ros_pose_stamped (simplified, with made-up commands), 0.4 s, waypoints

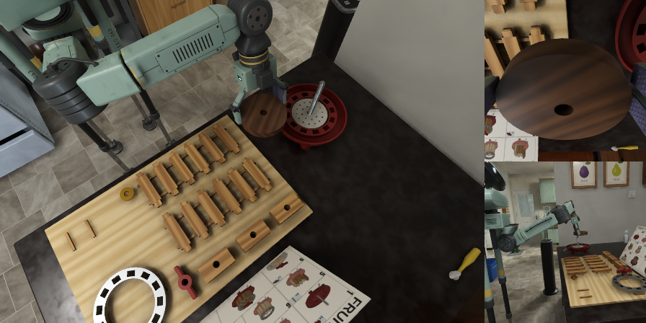R 733 258 979, 26 -5 -96, 16 99 -1, 116. Base. Camera 999 -46 1551, -30 28 -91, 67 74 0
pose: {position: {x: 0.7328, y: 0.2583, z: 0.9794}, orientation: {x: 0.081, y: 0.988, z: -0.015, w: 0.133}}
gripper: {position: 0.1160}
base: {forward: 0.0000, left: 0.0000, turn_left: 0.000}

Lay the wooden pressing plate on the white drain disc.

pose: {position: {x: 0.7508, y: 0.4158, z: 0.9902}, orientation: {x: -0.016, y: 0.990, z: 0.001, w: 0.138}}
gripper: {position: 0.1067}
base: {forward: -0.0001, left: -0.0001, turn_left: 0.000}
